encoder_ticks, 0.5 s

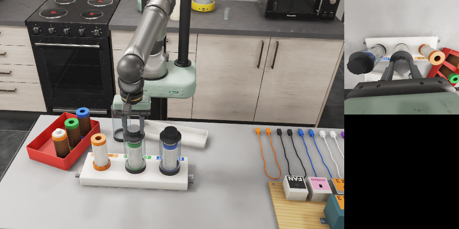R joints -19 40 -31 73 20 72 164, 651 6 209, 0 0 -100, 7 -100 0, 41. Torso joints 580. Base. Camera 1514 161 911, -81 -3 -59, -5 100 2
1837,2507,1699,2875,2280,2870,3910,41,580,0,0,2048

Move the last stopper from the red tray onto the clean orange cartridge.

1838,2504,1700,2872,2277,2876,3906,66,580,0,0,2048
